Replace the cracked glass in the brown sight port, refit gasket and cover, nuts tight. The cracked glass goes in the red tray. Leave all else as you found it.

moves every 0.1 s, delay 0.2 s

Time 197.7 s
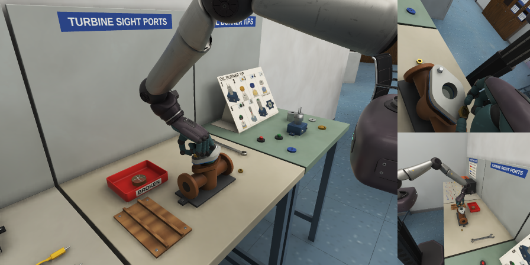C524 R498594413500600500599500485013t517527606i517567608m506543574r490540566l479540559e515489362

R502498501500430499500
R502498502501430499500
R502498502501430500500
R502499502501429500500
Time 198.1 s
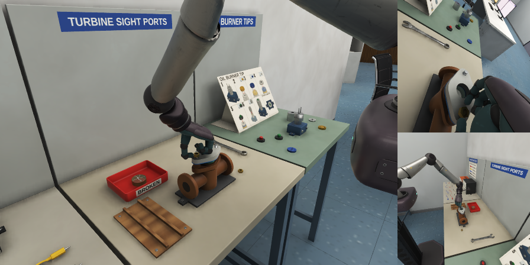C524 R498594413500600500574500567013t517527606i517567608m506543574r490540566l479540559e516479343

R501499501500429500500
R500499501500429500500
R500499500500430500500
R500499500500430501500e493515501
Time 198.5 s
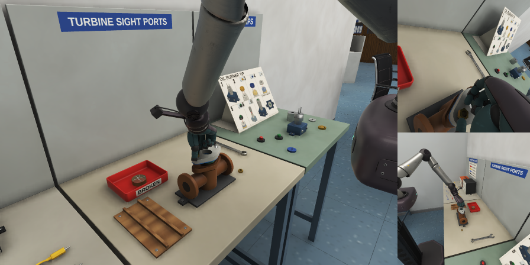C524 R498594414500600500498500600014t517527606i517567608m506543574r490540566l479540559e519472336

R501500500500430501500
R501500499500429501500
R501500499500429501500
R500499500500430501500e493524547
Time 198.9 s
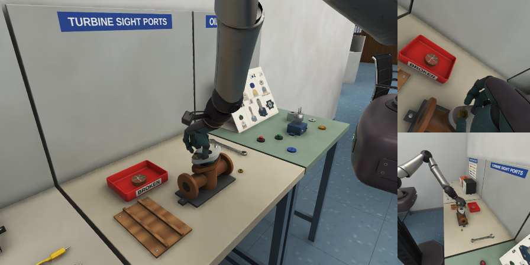C524 R498594414501600500431500572014t517527606i517567608m506543574r490540566l479540559e518476337

R501499500499430501500
R501499499499430500500e497528544
R501499499499429500500
R502499499499430500500
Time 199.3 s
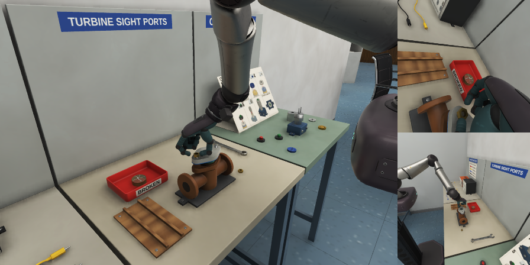C524 R497594414500600501401500485014t517527606i517567608m506543574r490540566l479540559e515486355

R502499499499430500500e499532527
R502499499499430500500
R502500499499429500500
R502500499500430500500
